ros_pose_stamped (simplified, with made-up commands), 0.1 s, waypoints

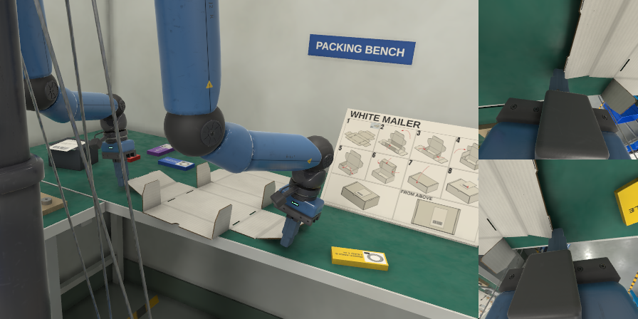R 395 -272 25, 0 19 -98, -1 -98 -19, 0. L 400 277 25, 0 -20 -98, -1 -98 20, 0. Base. Camera -429 -645 502, 81 51 -31, 55 -83 6
right_pose: {position: {x: 0.3945, y: -0.2719, z: 0.0254}, orientation: {x: -0.995, y: 0.006, z: 0.000, w: 0.098}}
right_gripper: {position: 0.0000}
left_pose: {position: {x: 0.4001, y: 0.2769, z: 0.0247}, orientation: {x: 0.995, y: -0.004, z: 0.001, w: 0.099}}
left_gripper: {position: 0.0000}
base: {forward: 0.0000, left: 0.0000, turn_left: 0.000}

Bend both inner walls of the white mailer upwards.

right_pose: {position: {x: 0.3950, y: -0.2559, z: 0.0480}, orientation: {x: -0.985, y: 0.005, z: -0.002, w: 0.173}}
left_pose: {position: {x: 0.3999, y: 0.2609, z: 0.0478}, orientation: {x: 0.985, y: -0.004, z: 0.000, w: 0.173}}
left_gripper: {position: 0.0009}
base: {forward: 0.0002, left: 0.0000, turn_left: 0.000}
